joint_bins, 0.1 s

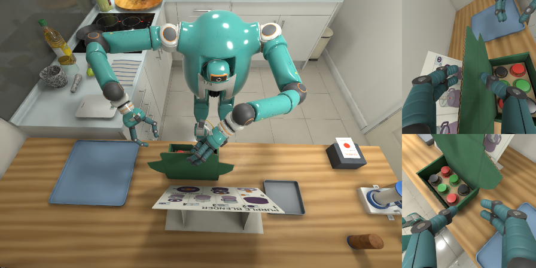R joints 62 91 -53 109 108 -49 69, 497 -288 208, 39 47 -79, 77 -64 0, 41, tips 0 -30 146, 12 29 147, -12 29 147. L joints 83 32 -49 80 80 -55 46, 601 -92 275, 35 -70 -62, -87 0 -49, 40, tips 0 29 146, 12 -28 147, -12 -28 147. Torso joints 479. Base. Camera 889 -41 882, -53 -3 -85, -4 100 -1

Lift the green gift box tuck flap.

128 128 128 128 128 128 128 85 128 128 128 128 128 128 128 128 128 126 130 127 134 122 132 129 62 128 126 128 128 130 128 128 130 128 128 128 128 128
